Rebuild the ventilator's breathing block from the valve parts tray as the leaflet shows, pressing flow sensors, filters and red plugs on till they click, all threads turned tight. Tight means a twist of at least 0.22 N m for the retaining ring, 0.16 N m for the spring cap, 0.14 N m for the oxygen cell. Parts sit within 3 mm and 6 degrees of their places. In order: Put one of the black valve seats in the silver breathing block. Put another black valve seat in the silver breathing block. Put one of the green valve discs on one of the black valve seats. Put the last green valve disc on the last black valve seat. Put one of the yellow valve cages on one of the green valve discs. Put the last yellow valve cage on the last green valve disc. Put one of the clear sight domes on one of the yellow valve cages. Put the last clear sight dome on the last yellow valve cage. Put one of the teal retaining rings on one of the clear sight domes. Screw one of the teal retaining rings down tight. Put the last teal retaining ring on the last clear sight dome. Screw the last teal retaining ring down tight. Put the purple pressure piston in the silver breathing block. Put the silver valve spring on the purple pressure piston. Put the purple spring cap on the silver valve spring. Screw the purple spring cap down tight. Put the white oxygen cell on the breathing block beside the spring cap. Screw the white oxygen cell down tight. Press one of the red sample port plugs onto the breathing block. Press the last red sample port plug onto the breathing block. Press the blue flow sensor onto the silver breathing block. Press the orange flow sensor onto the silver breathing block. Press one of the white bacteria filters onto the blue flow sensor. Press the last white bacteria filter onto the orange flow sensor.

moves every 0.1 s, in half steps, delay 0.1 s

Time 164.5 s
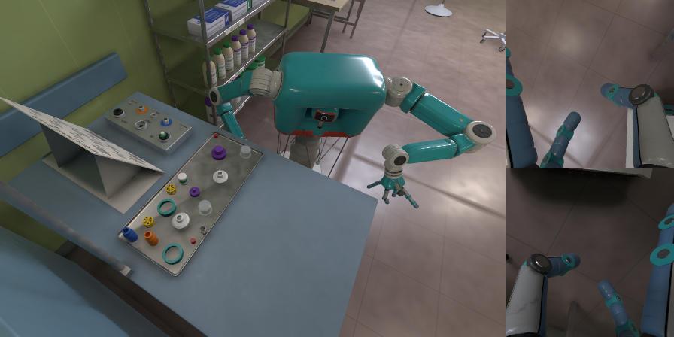C554 R491795466500600501434501425032t500477623i592500612m500523623r407500612e463696513 L647714374527591469423501436035t500525624i596500608m500476623r404500608e704654403

R502540500e506540501 L500540502e501554494
R500538500e506538501 L500536500e502550492
R498540500e508540502 L500538500e502552492
R500540500e508540502 L500540500e502554492
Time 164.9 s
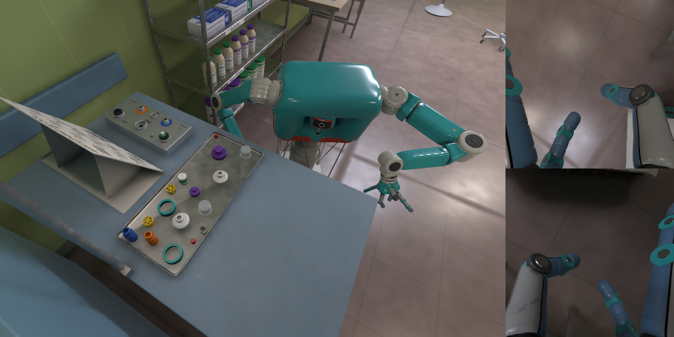C554 R491804466501600501434501425032t500477623i592500612m500523623r407500612e464705513 L647723374527591469423501436035t500525624i596500608m500476623r404500608e704665402

R500538500e508538502 L500538500e502552492
R500538500e508538502 L500538500e502552492
R500540500e510540502 L500540502e502554492
R500538500498500500500e509538504 L500536502e502554492
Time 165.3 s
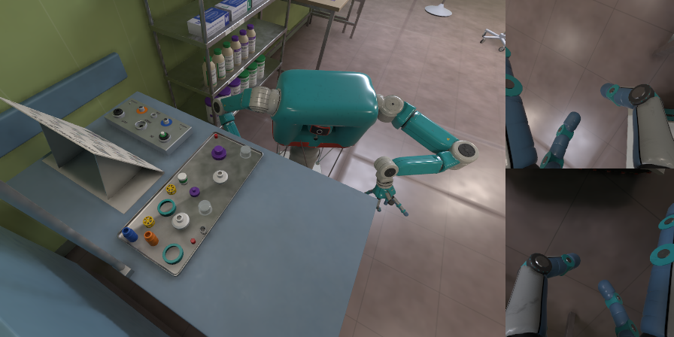C554 R491813466501600501434501425032t500477623i592500612m500523623r407500612e466713514 L647732374527591469423501436035t500525624i596500608m500476623r404500608e705676400

R500532500e507534506 L500530500498500500500e502552490
R500524498e507530506 L500522500e502544492
R500518498e509522504 L500516500e501534494
R498512498e511516504 L500510500e500524498
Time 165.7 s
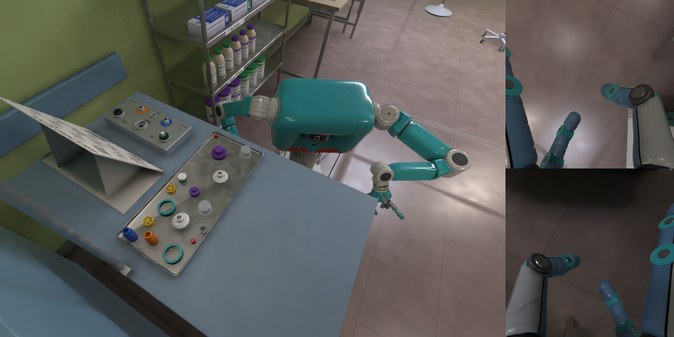C554 R491820465501600500434501425032t500477623i592500612m500523623r407500612e467719515 L647738374527591468423500436035t500525624i596500608m500476623r404500608e705686399

Le500516500
hold
R500500500
hold
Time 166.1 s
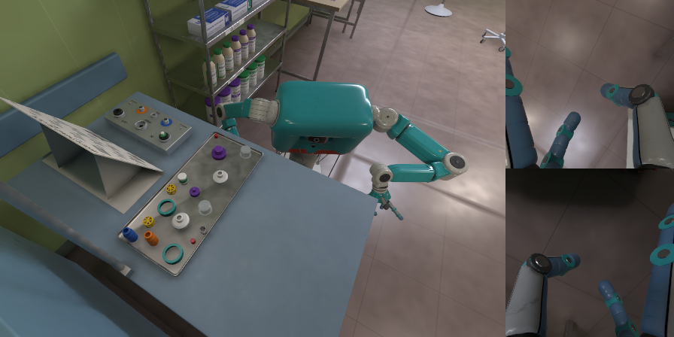C554 R491821465501600500434501425032t500477623i592500612m500523623r407500612e468720515 L647739374527591468423500436035t500525624i596500608m500476623r404500608e705688399

hold
hold
R500502502e511506506 L500504502e500512500
R501514504e520516512 L500516502e500534500
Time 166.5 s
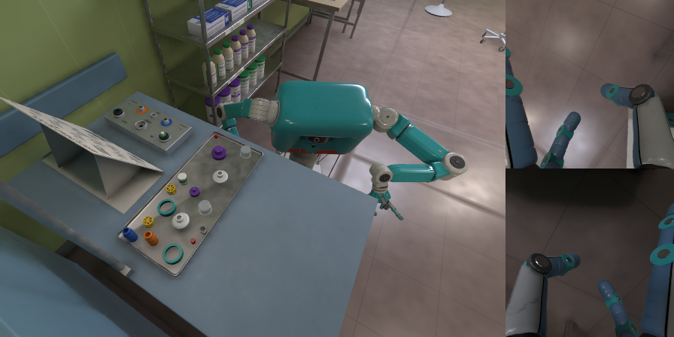C554 R491821465501600500434501425032t500477623i592500612m500523623r407500612e469721515 L647739374527591468423500436035t500525624i596500608m500476623r404500608e705688399

R501528506e524530511 L500532502e500556498
R499540504e527540510 L500544500e499566496
R498550502e527548506 L500552500502500498500e499572496
R500550502e524546501 L500550500e499568494
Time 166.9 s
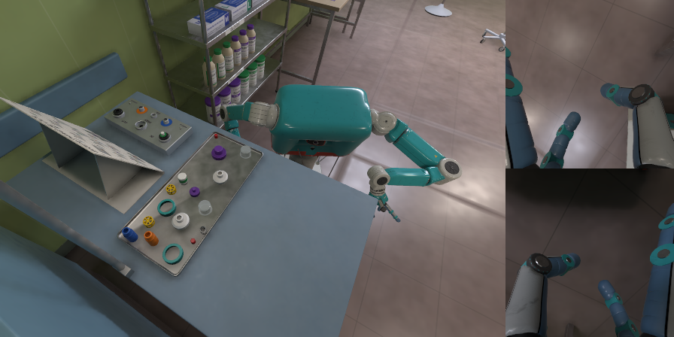C554 R491829466501600501434501425032t500477623i592500612m500523623r407500612e475729517 L647748374527591468423500436035t500525624i596500608m500476623r404500608e705702398

R500542502502500502500e518542500 L500542500500500500500e501560494
R500536502e514538501 L500538502e502554492
R500538500500500500500e515538499 L502538500e500556492
R500542498e516538499 L500540500e500558492
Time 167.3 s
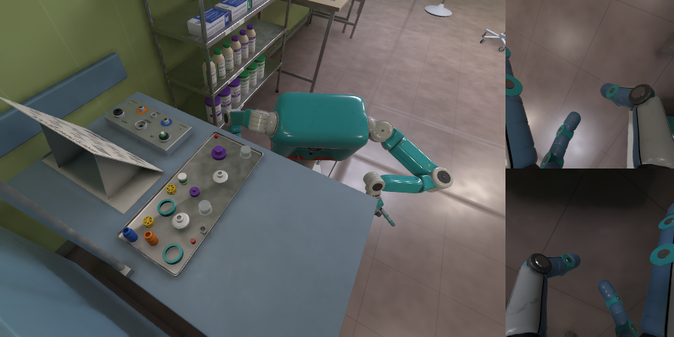C554 R491838467500600502434501425032t500477623i592500612m500523623r407500612e478737518 L647758374527591469423501436035t500525624i596500608m500476623r404500608e705715396

R500538498e516536499 L500536500e498558491
R500536498e516536499 L500540502502500500500e497562493
R500536498498500500500e518536502 L501548504504500499500e499560494
R499530496e520532504 L501544504504500499500e498554489
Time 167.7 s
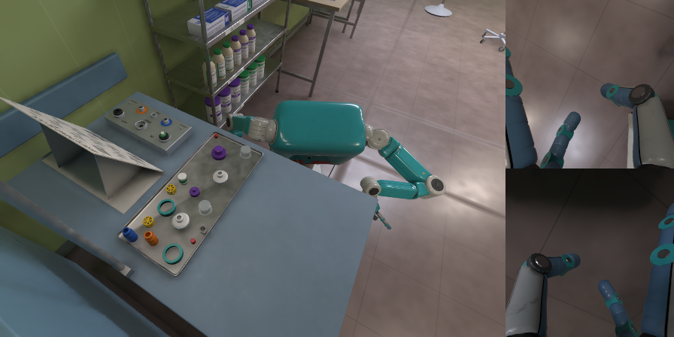C554 R491847466501600501434501425032t500477623i592500612m500523623r407500612e482745517 L647767374527592470423502436035t500525624i596500608m500476623r404500608e705728395

R499516496498500502500e519522506 L500524502e498534489
R499502496e513508505
hold
L500500500502500500500
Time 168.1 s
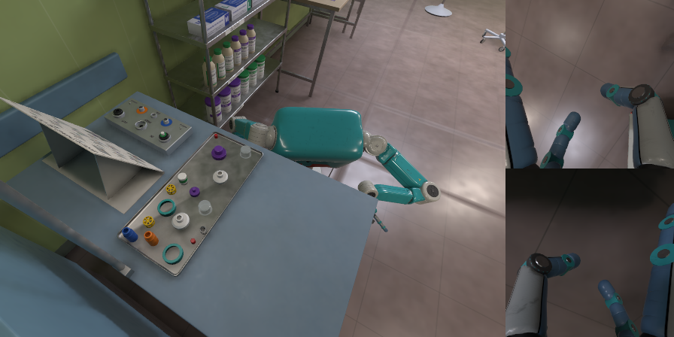C554 R491850465500600500434500425032t500477623i592500612m500523623r407500612e484748518 L647772375527592471423502436035t500525624i596500608m500476623r404500608e705731394

hold
hold
R501500496500502500500
R499500485500506500500
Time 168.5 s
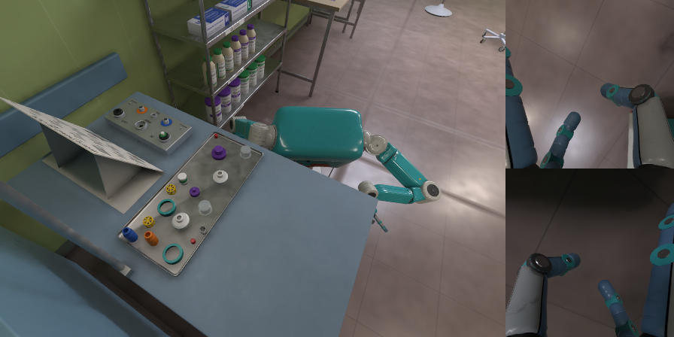C554 R491850465500600500434500425032t500477623i592500612m500523623r407500612e485748518 L647772375527592472423503436035t500525624i596500608m500476623r404500608e705731394

R497500467500514500500
R497502446500520498500
R496504430500526498500
R496504422500530500500
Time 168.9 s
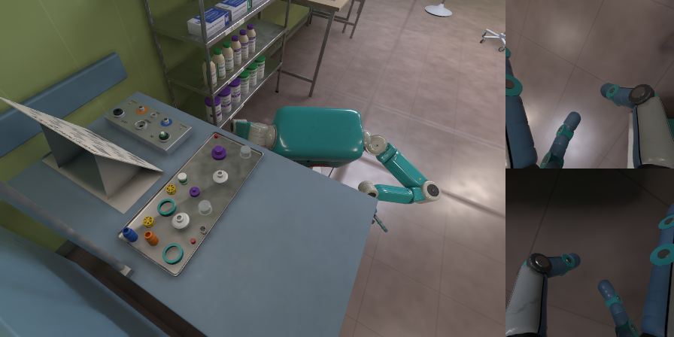C554 R491851456501600500425501433032t500477623i592500612m500523623r407500612e486756513 L647772375527592472423503436035t500525624i596500608m500476623r404500608e705731394

R495504417500530500500
R495504417500530500500
R495506417500532500500
R495506417500532500500
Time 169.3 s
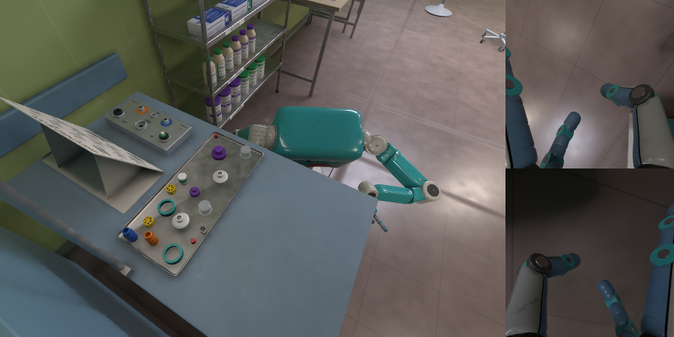C554 R490853438501600500412500452032t500477623i592500612m500523623r407500612e490768501 L647772375527592472423503436035t500525624i596500608m500476623r404500608e705731394

R498506418500530500500
R505506417500530500500
R509508418500530500500
R515510419500532500500e522540425
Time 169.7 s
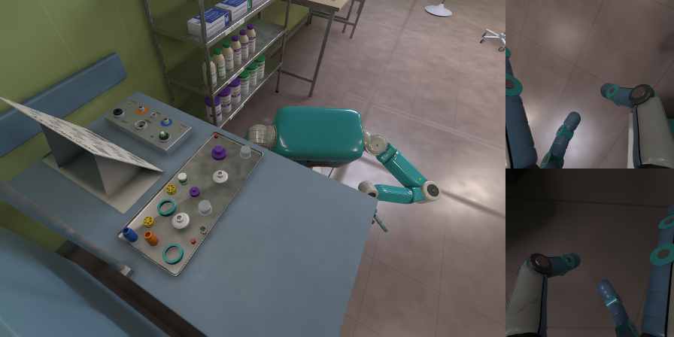C554 R490855420500600500403500474032t500477623i592500612m500523623r407500612e495779486 L647772375527592472423503436035t500525624i596500608m500476623r404500608e705731394

R522512421500532500500
R528514422500532500500
R536516426500532500500
R542518433500530500500
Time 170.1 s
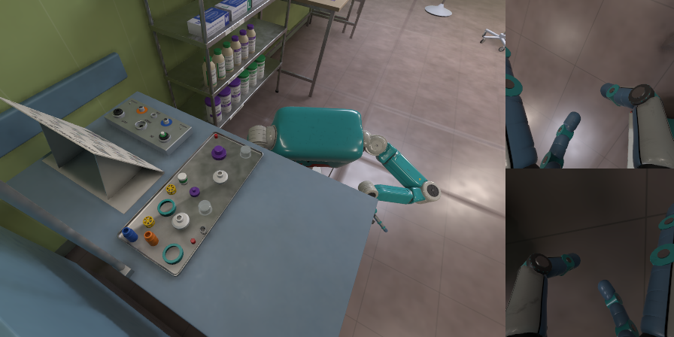C554 R495858403500600500400500498032t500477623i592500612m500523623r407500612e502785470 L647772375527592472423503436035t500525624i596500608m500476623r404500608e705732393

R551518439500530500500
R557518442500530500500
R557518450500530500500
R557518461500528500500
